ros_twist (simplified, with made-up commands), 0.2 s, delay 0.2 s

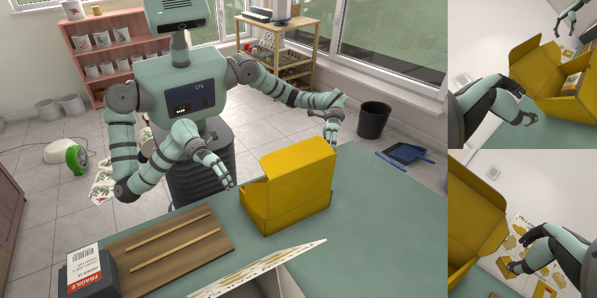R 521 -45 963, 59 21 -78, 80 -2 60, 44, tips 13 12 105, 18 68 105, 4 68 105. L 493 324 911, 39 -43 -81, -67 47 -58, 44, tips 12 -11 105, 17 -68 105, 3 -68 105. Base. Camera 1004 -216 1467, -75 27 -60, 41 91 -9

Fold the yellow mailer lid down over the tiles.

right_twist: {linear: {x: 0.188, y: 0.037, z: 0.001}, angular: {x: 0.04, y: 0.16, z: 0.05}}
right_gripper: {position: 0.044}
right_thumb: {thumb_x: 0.001, thumb_y: -0.009, thumb_z: -0.003}
right_index: {index_x: 0.000, index_y: 0.000, index_z: 0.000}
right_middle: {middle_x: 0.000, middle_y: 0.000, middle_z: 0.000}
left_twist: {linear: {x: 0.140, y: -0.001, z: 0.069}, angular: {x: -0.08, y: 0.09, z: 0.71}}
left_gripper: {position: 0.044}
left_thumb: {thumb_x: 0.000, thumb_y: 0.000, thumb_z: 0.000}
left_index: {index_x: 0.000, index_y: 0.000, index_z: 0.000}
left_middle: {middle_x: 0.000, middle_y: 0.000, middle_z: 0.000}
cmd_vel: {linear: {x: 0.000, y: 0.000}, angular: {z: 0.00}}
